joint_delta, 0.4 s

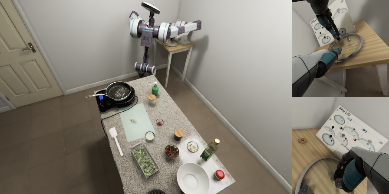R joints 118 49 -112 120 47 -82 110, 679 -200 942, 0 2 -100, 86 -51 -1, 31, tips 21 30 153, 34 81 155, 8 81 154. L joints 114 27 -122 129 27 -68 102, 528 -59 860, 3 -2 -100, -93 37 -4, 35, tips 72 -128 91, 37 -177 120, 7 -190 122. Torso joints 479. Base. Camera -1805 -561 2128, 65 21 -73, 32 -95 1

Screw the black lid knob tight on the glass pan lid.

R473381542367725254919485t506531491i497483495m500486494 L506496499492526510487498i501504504m499501503 T499
